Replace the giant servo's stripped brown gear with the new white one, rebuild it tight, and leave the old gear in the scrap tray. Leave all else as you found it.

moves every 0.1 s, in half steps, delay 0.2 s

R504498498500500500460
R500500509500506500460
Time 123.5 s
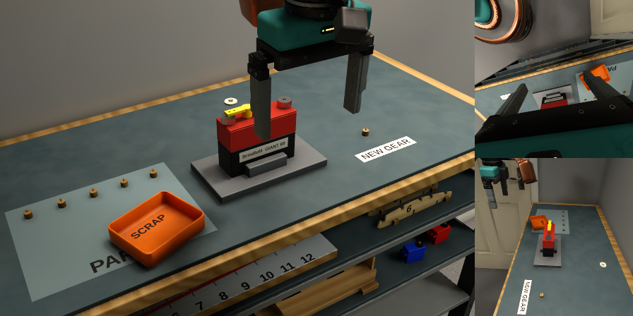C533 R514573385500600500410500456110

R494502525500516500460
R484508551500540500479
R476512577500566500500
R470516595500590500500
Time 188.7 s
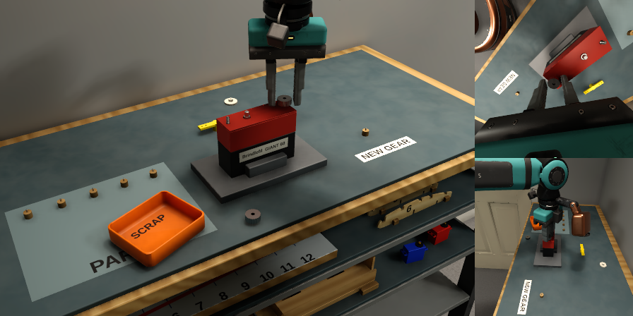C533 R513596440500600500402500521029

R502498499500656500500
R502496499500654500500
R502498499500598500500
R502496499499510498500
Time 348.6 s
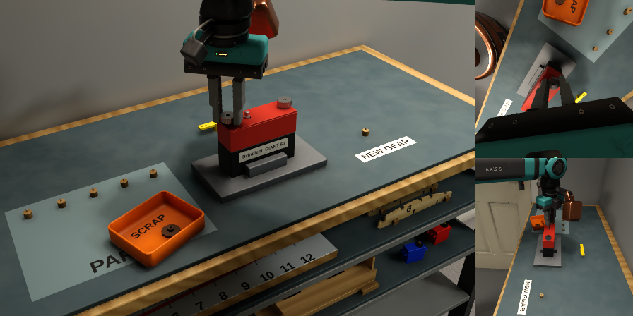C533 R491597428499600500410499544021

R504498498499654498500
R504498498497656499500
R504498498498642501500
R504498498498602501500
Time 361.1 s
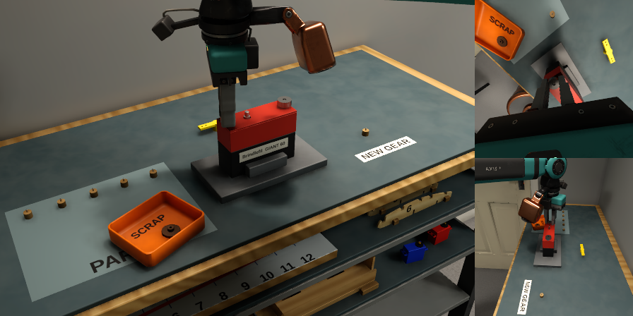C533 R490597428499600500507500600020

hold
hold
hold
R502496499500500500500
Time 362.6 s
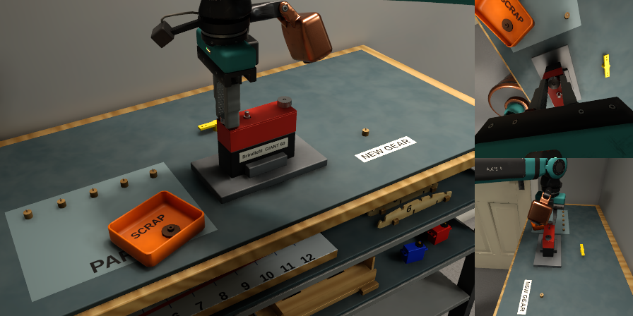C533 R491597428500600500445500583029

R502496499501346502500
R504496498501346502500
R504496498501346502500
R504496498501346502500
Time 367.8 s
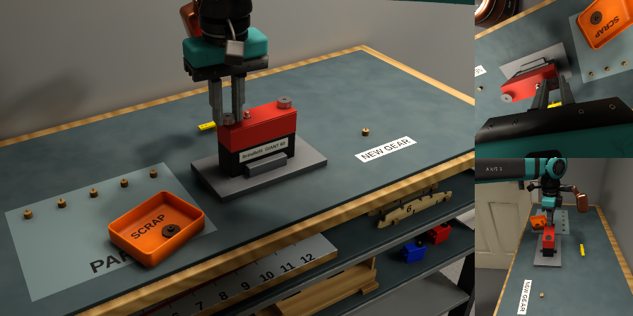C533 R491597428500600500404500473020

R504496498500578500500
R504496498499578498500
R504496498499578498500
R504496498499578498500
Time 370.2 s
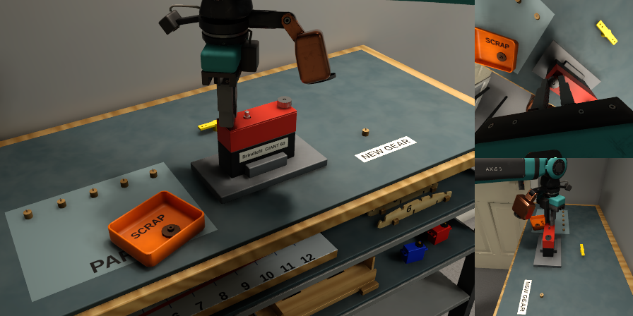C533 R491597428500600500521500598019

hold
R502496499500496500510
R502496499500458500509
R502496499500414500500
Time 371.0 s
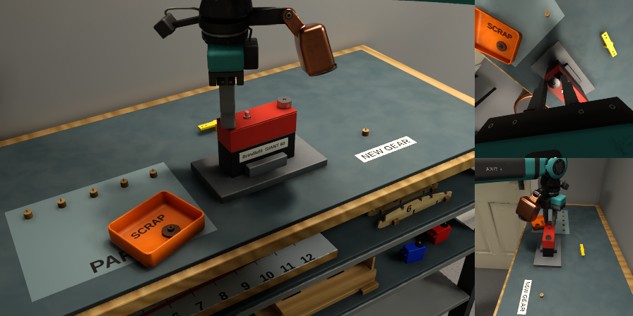C533 R491597428500600500481500598028

R504496498501368502500
R504496498501408502500
hold
hold
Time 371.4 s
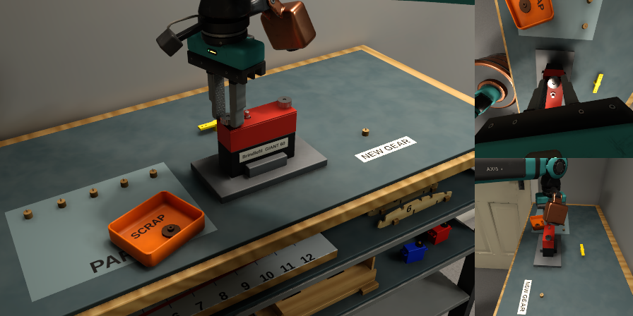C533 R491597428500600500419501559028

hold
hold
hold
R502498499500522500472
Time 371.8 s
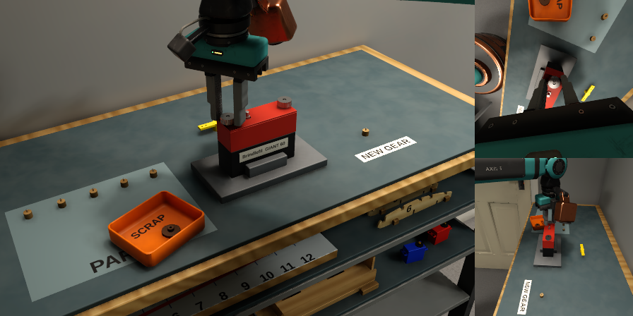C533 R491597428500600500412500547028

R502498499500542500500
R502498499500562500500
R504498498500568500500
R504498500500558500500
R504498500500544500500
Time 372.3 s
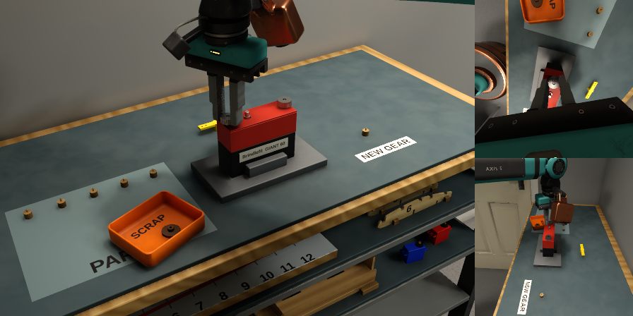C533 R490597428500600500423500563021

R504498498500532500500
R504498498500528500500
R502498499500526500500
R502498499500526500500
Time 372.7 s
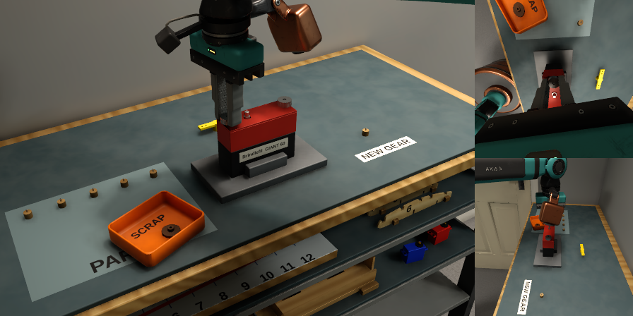C533 R491597428500600500440500580019

R502498499500538500500
R502498499500550500500
R502496499500494500500
hold
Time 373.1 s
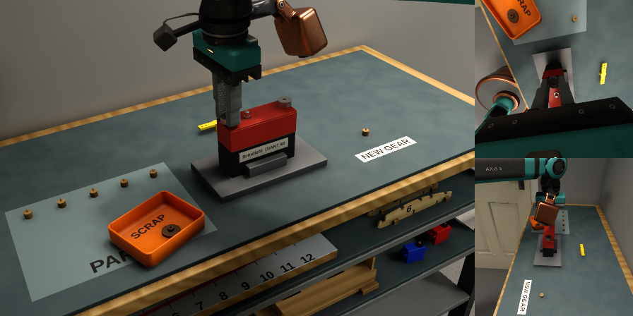C533 R491597428500600500453500588019

hold
hold
hold
R504496500500496500510
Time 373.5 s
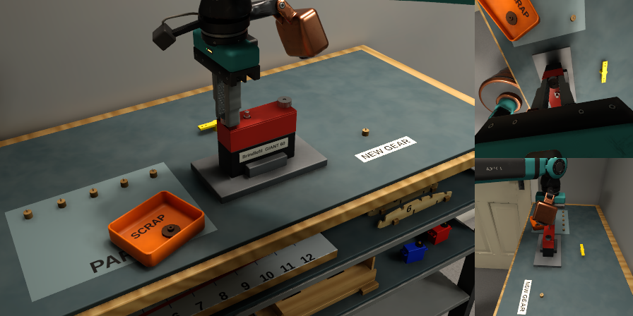C533 R490597428500600500450500586019

R504496500500498500509
hold
R502498499
R502494499
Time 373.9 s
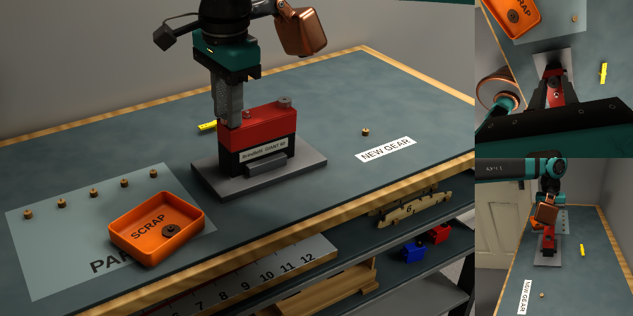C533 R491597428500600500448500586028

R501482502
R500472515
R495468546
R488476580
R484484610
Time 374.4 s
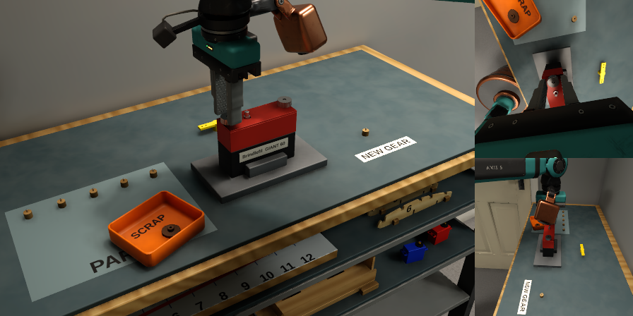C533 R490594429500600500448500585028

R482492625501502502500
R481502634
R481516632501504502500
R482542620
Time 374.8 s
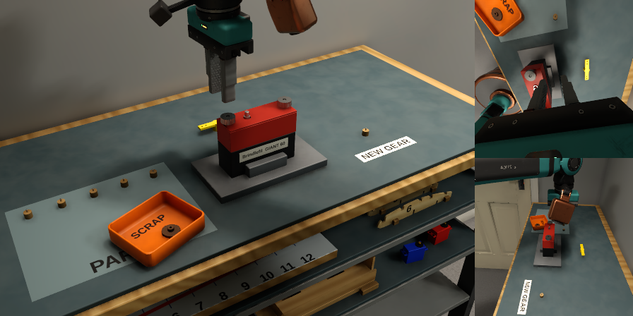C533 R488592445500600500448500586028

R484568601502504499500
R490588570
R496592544
R499580522501502502500
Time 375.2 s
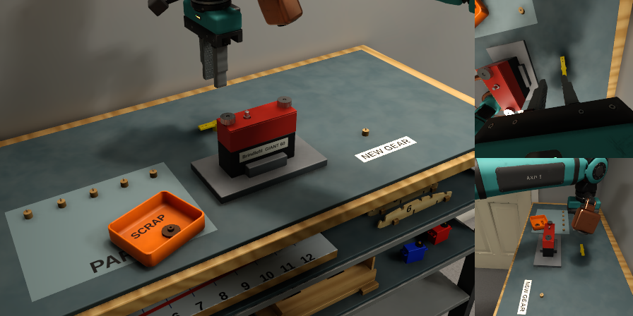C533 R485599463500600500450500586028

R501560508
R503536503
hold
R502506499
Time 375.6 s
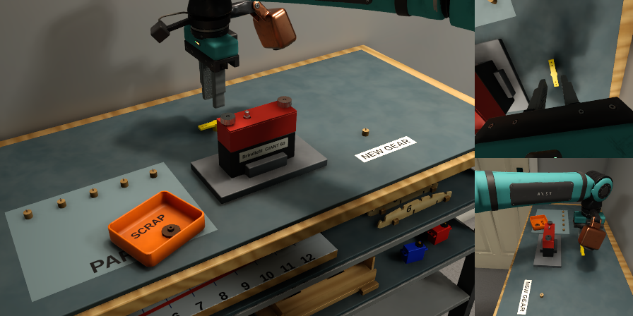C533 R484611467500600500451500587028

hold
hold
hold
hold
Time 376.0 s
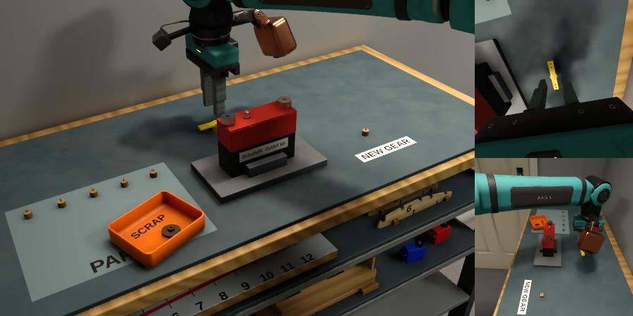C533 R484613467499600500451500587028

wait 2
R504514500500504500500
R506532499
R506550499500506500500
R506552499
R504542500
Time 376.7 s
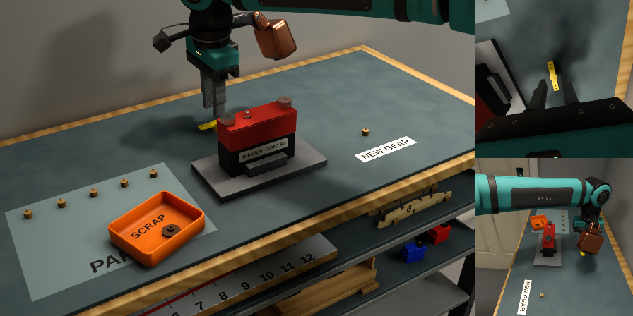C533 R484616467500600500452500588028

R504526500
hold
hold
hold
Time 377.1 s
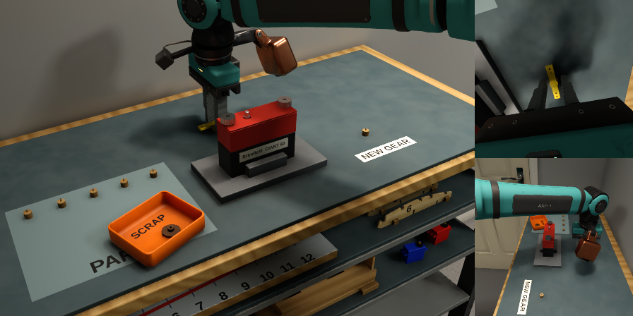C533 R485623467500600500453500588028

R502498499500500500472
hold
hold
hold
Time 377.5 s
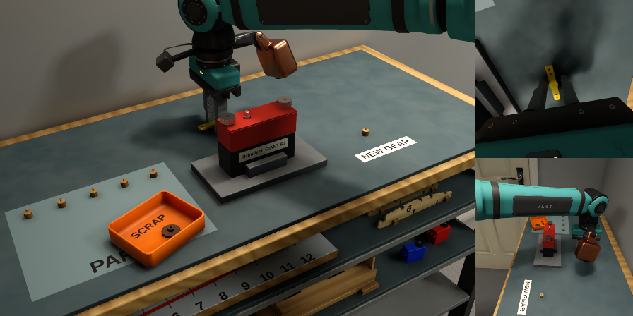C533 R485623467500600500453500588017

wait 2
R502480499
R502462499
R502430499
R503402497
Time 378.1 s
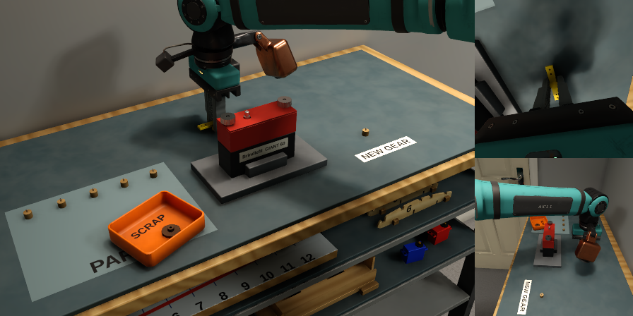C533 R484622467500600500453500588015

R505376491
R511364480
R521372453
R533390422500498500500
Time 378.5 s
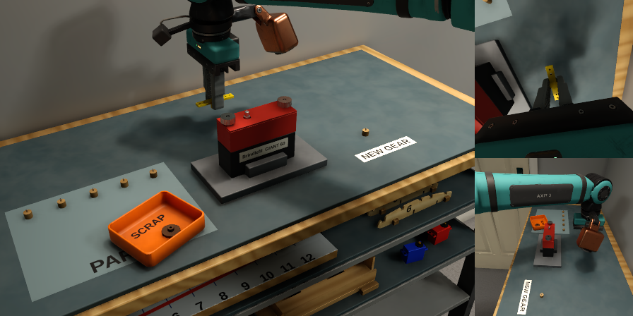C533 R485606466500600500453500588015

R545424390
R552456371
R555480365
R553494369
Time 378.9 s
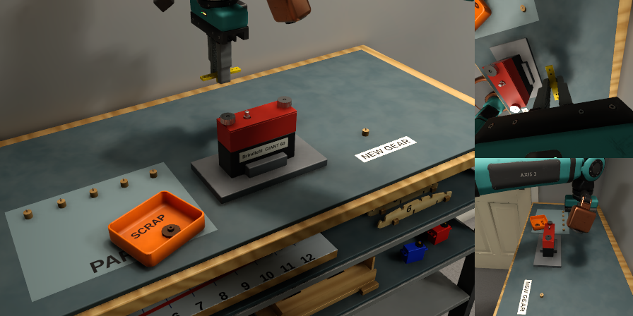C533 R490592453500600501453499588015

R545498392
R535502416
R523504448
R512504473
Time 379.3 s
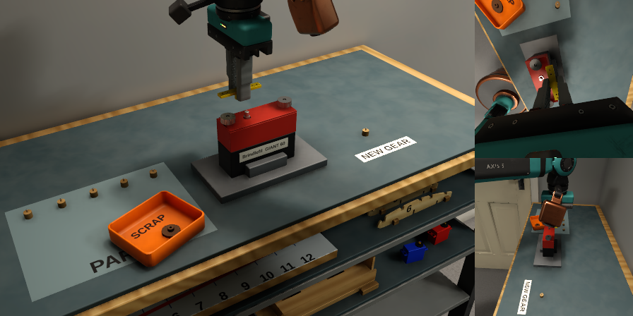C533 R497592435500600501453499588015

R506502489
hold
hold
hold
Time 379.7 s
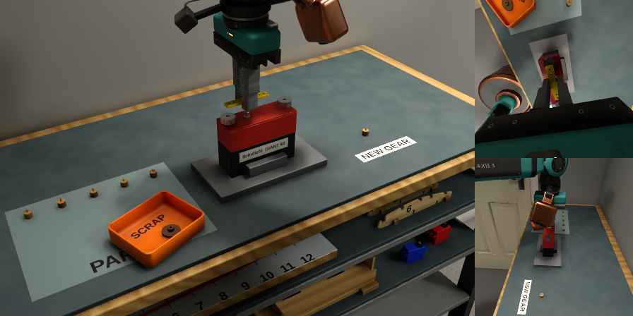C533 R498593432500600500452500588015

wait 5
R504498500
R504500500
R504504500
R502508499
R502512499
R502514499
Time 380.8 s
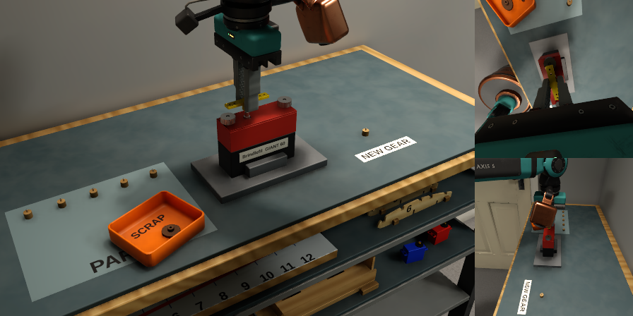C533 R498594432500600500452500588015

R504514498
R503516501
R504514498
R502516499
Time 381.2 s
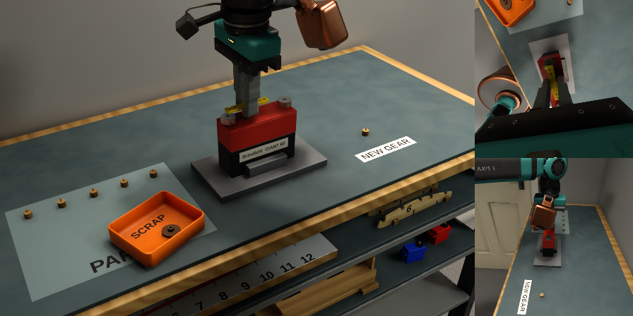C533 R498596432500600500452500588015

R502520499
R502524499
R502498499500500500500
hold
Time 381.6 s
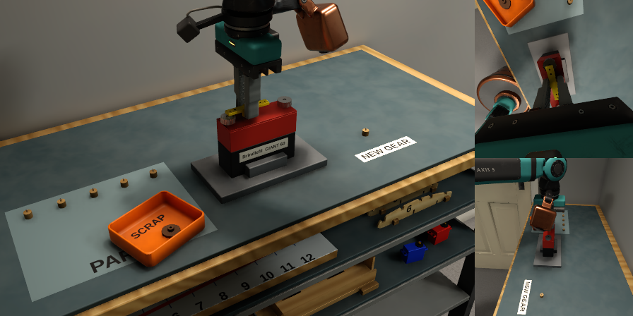C533 R498596432499600501452499588015

hold
hold
hold
R504496498500500500500
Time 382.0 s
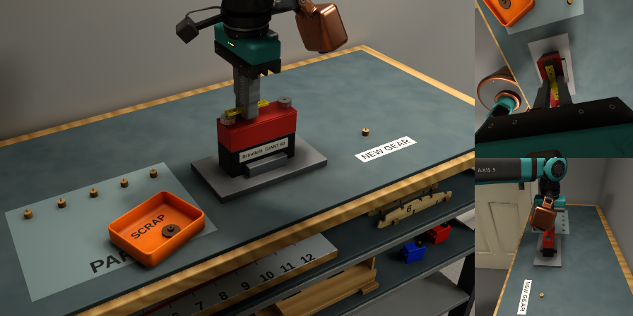C533 R498596432499600500452499588015

hold
R504494498
hold
hold
R503494501
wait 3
R504496498500500500535
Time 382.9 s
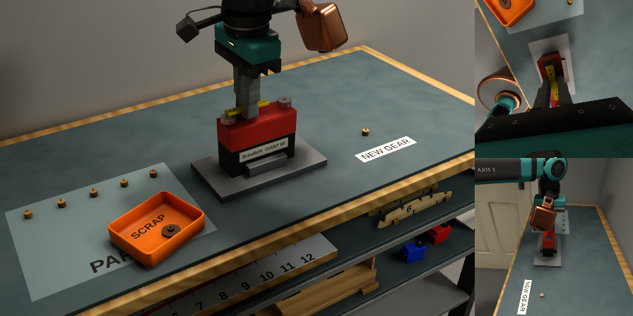C533 R498596432500600500452500588015

hold
R504484498
R502466499
R502438499
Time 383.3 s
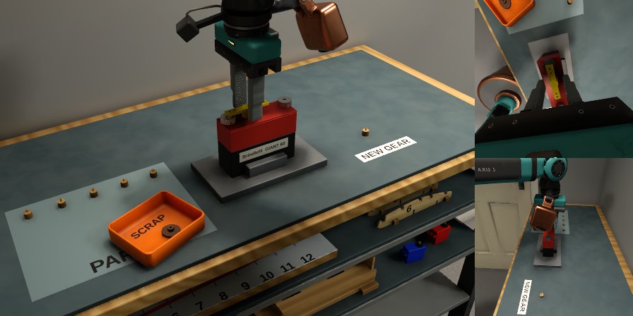C533 R498596432500600500452500588050

R502412499
R502390499
R504380498500500500540
R504390498500500500540
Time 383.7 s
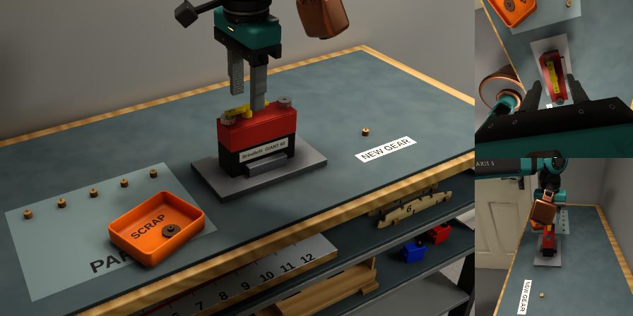C533 R498587432500600500452500588050

R504412498500500500540
R504440498500500500531
R504464498
hold
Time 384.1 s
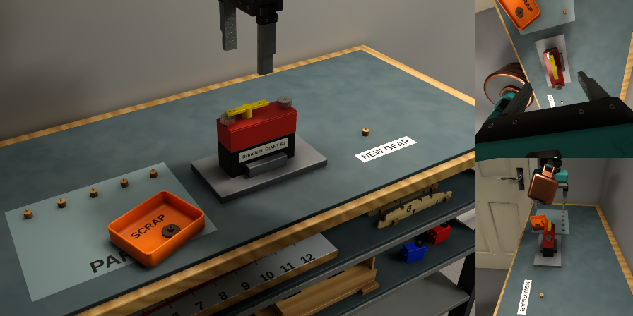C533 R498572432500600500452500588108

hold
hold
R502496499
hold
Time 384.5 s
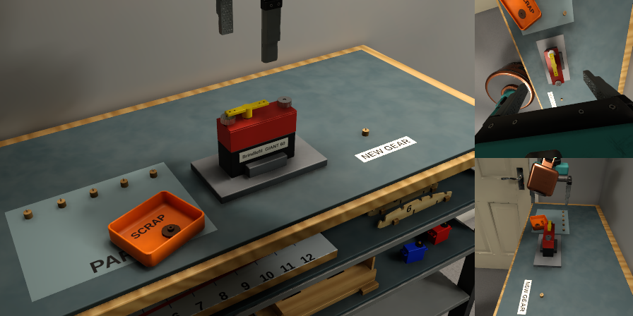C533 R498569432500600500452500588110

hold
hold
hold
hold
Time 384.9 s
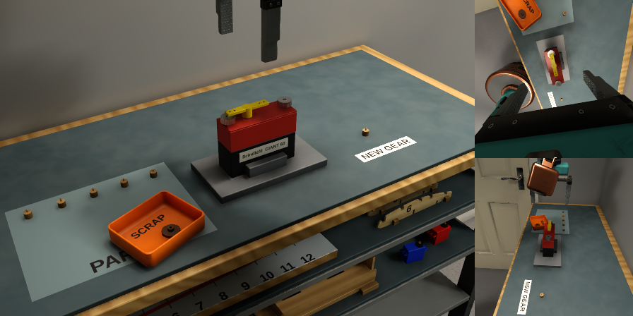C533 R498569432500600500452500588110

hold
hold
hold
hold
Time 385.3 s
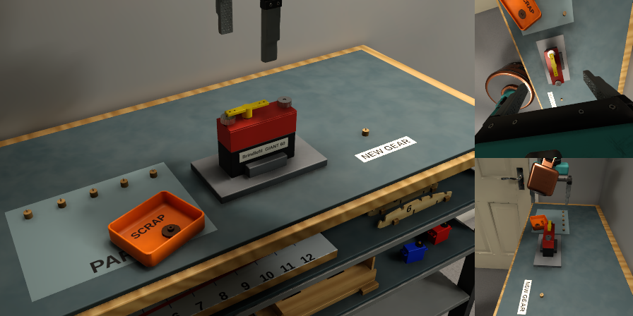C533 R498569432500600500452500588110

done
